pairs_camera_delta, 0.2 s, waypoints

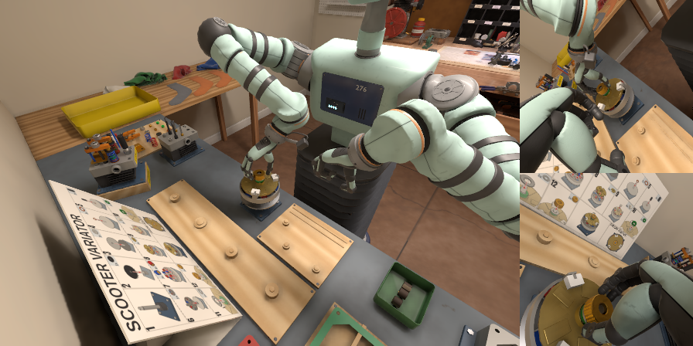R -2 2 680, 3 75 66, -96 20 -19, 38, tips 13 14 105, 20 64 105, 5 64 105. L 157 23 512, 3 75 66, 72 44 -54, 28, tips 13 -11 91, 13 -68 92, 5 -37 62. Base. Camera 580, -4 -75 -66

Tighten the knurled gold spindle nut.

R: position x=+0 y=+0 z=+0 rotation rx=-0.9 ry=-19.7 rz=-17.9 thumb thumb_x=+0 thumb_y=+0 thumb_z=+0 index index_x=+0 index_y=+0 index_z=+0 middle middle_x=+0 middle_y=+0 middle_z=+0 | L: position x=+0 y=+0 z=+1 rotation rx=+0.0 ry=+0.1 rz=-0.1 grip=-1 thumb thumb_x=+0 thumb_y=+0 thumb_z=+0 index index_x=+0 index_y=+0 index_z=+0 middle middle_x=+0 middle_y=+0 middle_z=+0 | base forward=+0 left=+0 turn_left=+0.0
